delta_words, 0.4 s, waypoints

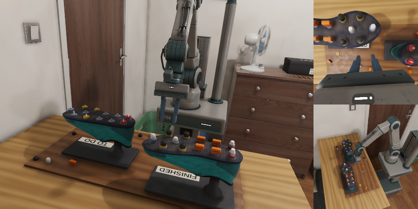R 59 313 693, -6 97 -25, -98 -1 20, 31. Base. Camera 1334, 2 36 93, 100 -6 0

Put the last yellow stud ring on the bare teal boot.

R right 117 down 85 near 14 tipaway 4 cw 1 tipright 1 B500500500
